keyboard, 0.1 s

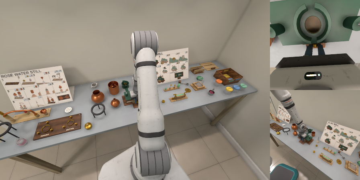R 19 754 581, 0 100 -2, 96 0 28, 16. Base. Camera 789, 0 73 69, 100 0 0

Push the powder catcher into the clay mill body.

> z14
